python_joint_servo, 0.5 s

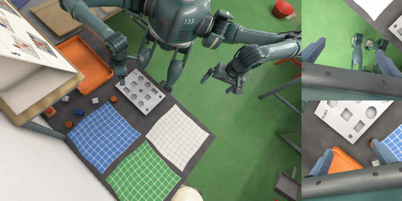R joints 108 41 -93 105 -71 93 -55, 426 -143 148, -4 6 -100, 87 50 0, 86. L joints 149 58 -123 114 -56 97 -131, 356 270 237, 0 0 -100, 0 -100 0, 110. Torso joints 254. Base. Camera 769 12 800, -39 2 -92, -33 93 16
right.servo_j([1.881, 0.707, -1.621, 1.826, -1.246, 1.623, -0.964])
right.gripper.move(0.086)
left.servo_j([2.608, 1.014, -2.144, 1.990, -0.979, 1.694, -2.283])
left.gripper.move(0.110)
torso.move(0.254)
base.move(0.000, 0.000, 0.000)

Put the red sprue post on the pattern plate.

right.servo_j([1.896, 0.755, -1.656, 1.828, -1.247, 1.579, -0.653])
right.gripper.move(0.081)
left.servo_j([2.608, 1.014, -2.145, 1.990, -0.980, 1.693, -2.283])
